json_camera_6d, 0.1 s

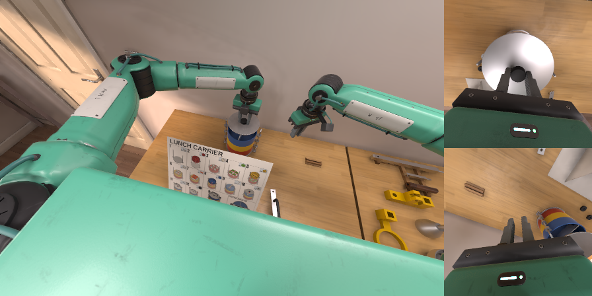R 307 -60 617, 0 54 84, -95 26 -17, 16. L 104 -129 698, 0 55 84, 93 32 -21, 31. Base. Camera 738, 0 -54 -84
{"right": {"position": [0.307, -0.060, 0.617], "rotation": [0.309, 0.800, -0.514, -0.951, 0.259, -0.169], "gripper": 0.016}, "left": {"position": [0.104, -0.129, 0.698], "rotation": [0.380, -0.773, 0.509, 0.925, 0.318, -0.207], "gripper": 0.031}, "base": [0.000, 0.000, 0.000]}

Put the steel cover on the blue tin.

{"right": {"position": [0.307, -0.060, 0.617], "rotation": [0.309, 0.800, -0.515, -0.951, 0.260, -0.168], "gripper": 0.016}, "left": {"position": [0.104, -0.118, 0.716], "rotation": [0.380, -0.773, 0.508, 0.925, 0.319, -0.207], "gripper": 0.000}, "base": [0.000, 0.000, 0.000]}
